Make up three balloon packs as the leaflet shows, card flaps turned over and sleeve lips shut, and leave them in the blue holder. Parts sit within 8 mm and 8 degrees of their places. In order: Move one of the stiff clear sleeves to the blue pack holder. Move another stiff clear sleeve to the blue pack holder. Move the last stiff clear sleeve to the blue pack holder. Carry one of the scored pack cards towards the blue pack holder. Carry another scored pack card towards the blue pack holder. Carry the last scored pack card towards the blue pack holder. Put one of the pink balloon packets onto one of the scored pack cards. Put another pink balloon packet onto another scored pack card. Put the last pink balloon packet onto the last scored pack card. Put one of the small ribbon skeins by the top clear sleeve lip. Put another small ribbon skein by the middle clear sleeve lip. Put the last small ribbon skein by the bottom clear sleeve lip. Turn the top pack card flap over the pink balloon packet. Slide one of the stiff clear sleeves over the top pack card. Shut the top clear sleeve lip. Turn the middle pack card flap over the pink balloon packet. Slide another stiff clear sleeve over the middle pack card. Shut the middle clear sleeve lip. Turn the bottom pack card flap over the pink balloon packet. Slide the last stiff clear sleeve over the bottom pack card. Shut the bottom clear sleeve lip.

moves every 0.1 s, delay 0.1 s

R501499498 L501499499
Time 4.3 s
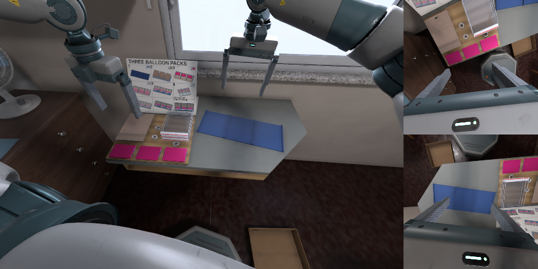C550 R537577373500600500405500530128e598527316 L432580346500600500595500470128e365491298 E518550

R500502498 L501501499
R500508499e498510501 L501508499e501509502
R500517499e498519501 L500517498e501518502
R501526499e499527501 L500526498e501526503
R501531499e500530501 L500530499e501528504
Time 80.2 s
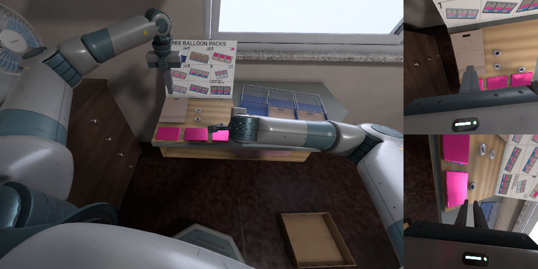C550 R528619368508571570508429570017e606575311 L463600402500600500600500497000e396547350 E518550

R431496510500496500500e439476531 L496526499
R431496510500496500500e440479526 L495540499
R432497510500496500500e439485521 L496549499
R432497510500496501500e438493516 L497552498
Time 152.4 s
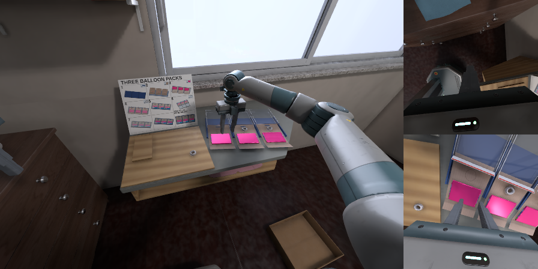C541 R530621400500600501597500525046e596563344 L368587314500600500484500599000e334546240 E491540

R441501464499490500500
R441501464500490500500
R442500463500490501500
R443501464500490501500
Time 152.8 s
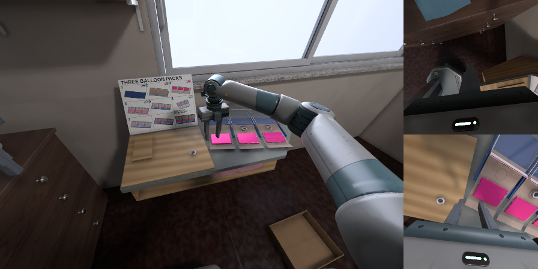C541 R508622386501600500593499538046e583565348 L368587314500600500484500599000e334546240 E491540

R446504465500490501500
R451509469500491500500
R465515478499494500500
R480519487499496500500
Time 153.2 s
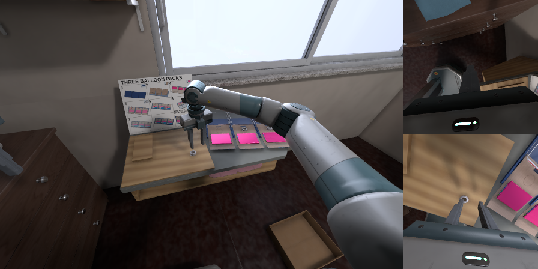C541 R491624376501600500588499547046e571567350 L368587314500600500484500599000e335546240 E491540

R493515494
hold
R501502499
hold
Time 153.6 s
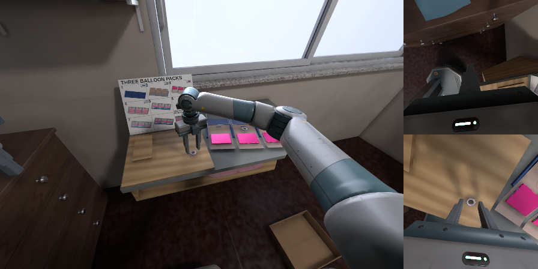C541 R489628375501600500587500548046e569569349 L368587314500600500484500599000e334546240 E491540

hold
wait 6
R502505499501500501500
R502511499
R502514498
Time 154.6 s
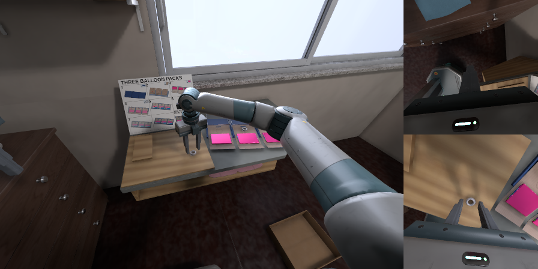C541 R489629375500600500588500548046e570571349 L368587314500600500484500599000e335546240 E491540

R501513499
R500508499
hold
hold
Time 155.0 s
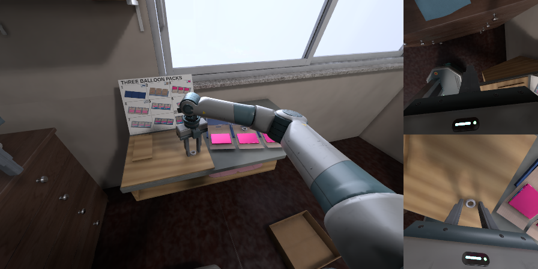C541 R489633375500600500588500548046e570573349 L368587314500600500484500599000e334546240 E491540

hold
R501499499500500500481
hold
hold
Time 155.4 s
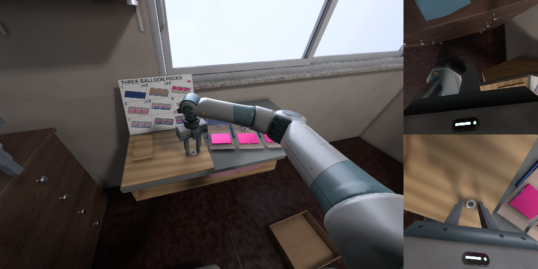C541 R489634375500600500588500548033e570573349 L368587314500600500484500599000e334546240 E491540

hold
R501493499500500500492
R501482500
R506471505500502501500
R515465516500506501500
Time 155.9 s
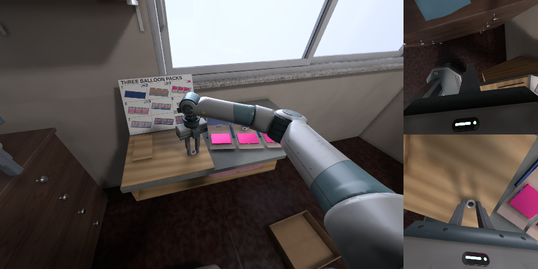C541 R489632375500600500588500548033e570572349 L368587314500600500484500599000e334546240 E491540

R526469528500510500500
R535480539500513500500
R540491546500515500500
R543497549500516500500
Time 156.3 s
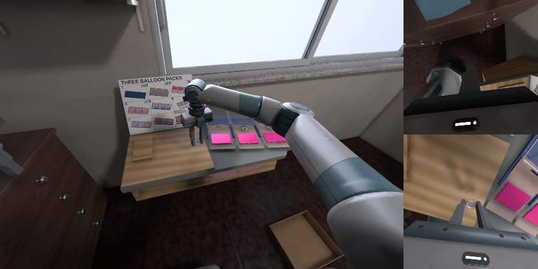C541 R497622385500600500592500538033e575565349 L368587314500600500484500599000e334546240 E491540

R544498550501516500500
R544498550501516500500
R544498550501516500500
R544498551501517499500
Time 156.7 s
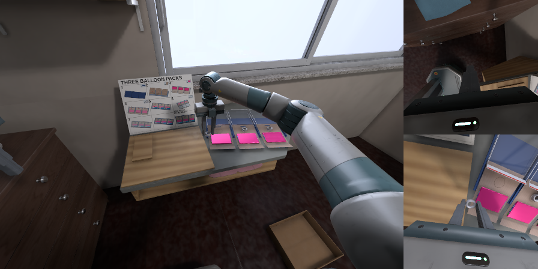C541 R510621399499600500597501523033e578564349 L368587314500600500484500599000e334546240 E491540

R540505547501515499500
R533517540501512499500
R523527529501508500500
R512530518
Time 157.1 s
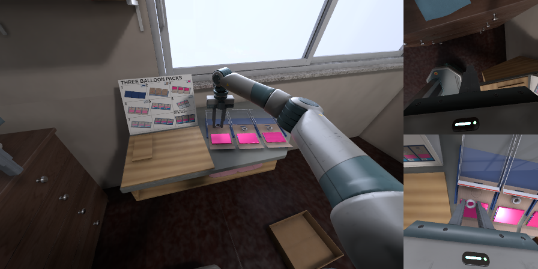C541 R523623415500600499600500505033e577562349 L368587314500600500484500599000e334546240 E491540

R505524508
hold
hold
R501501499501500500500
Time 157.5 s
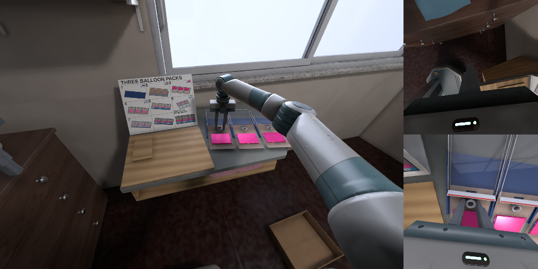C541 R526632420499600500600501501033e574566349 L368587313500600500484500599000e334546240 E491540

R501500499
hold
hold
hold
R500502500 L505500503500496500540
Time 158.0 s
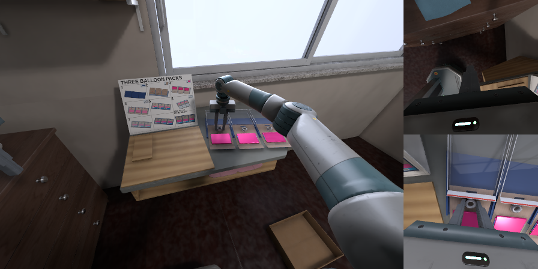C541 R526632420500600501600500501033e575566349 L368587313500600500484500599000e334546240 E491540

R499506501 L509501507500491500540
R499507501 L515503512500485500540
R500505500 L519505516500481500500
L522506519500478500500
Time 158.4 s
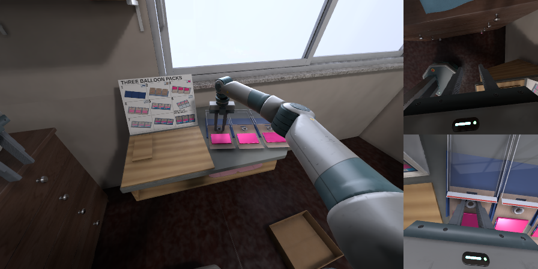C541 R525634421500600500600500501033e573567349 L372588317500600500470500595049e335546245 E491540

R501500499500500500510 L523506520500477500500
R501499499500500500507 L523505520500476500500
R501497498 L523506520500476500500
R501486496 L523506520501476500500
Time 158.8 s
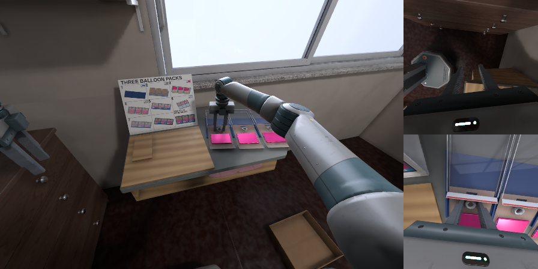C541 R525634421500600500600500501040e573567349 L379590324500600500445500584049e337546254 E491540

R501474494 L523506519501477500500
R498465489502496499500 L524506519501477500500
R495463485504491498500 L524506520500477500500
R493472482506485497500 L523506520500476500500e512497529
